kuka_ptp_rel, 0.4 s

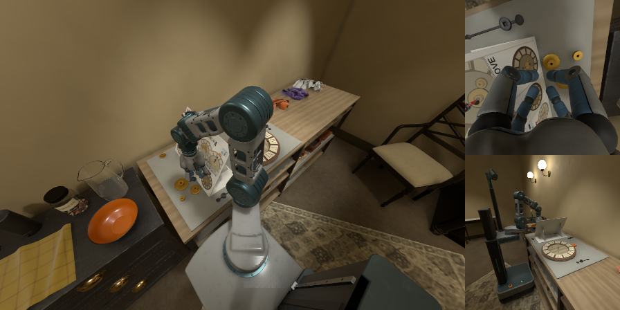R joints 42 -59 -3 134 1 48 -15, 440 -37 948, 2 0 -100, 86 51 2, 28, tips 0 -23 158, 24 0 158, 0 23 157, -23 0 157. Torso joints 590. Base. Head -41 48. Camera 0 112 1566, 51 -44 -74, -65 -76 0

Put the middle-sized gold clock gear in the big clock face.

PTP_REL {A1 -2.63, A2 -0.55, A3 9.12, A4 1.78, A5 -0.24, A6 -10.04, A7 -5.40}
GRIP(27.2)
